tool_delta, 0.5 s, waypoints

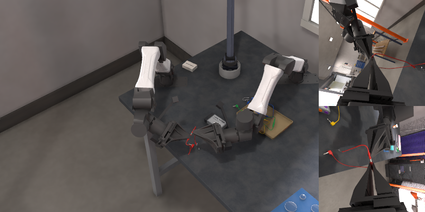R 0 1195 1033, 77 54 -34, 40 -82 -41, 6. L 32 1195 1050, -99 2 -16, -1 98 22, 3. Camera 1343, -6 70 71, 100 9 0

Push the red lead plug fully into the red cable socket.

R500500500500500500494 L500500500500500500497
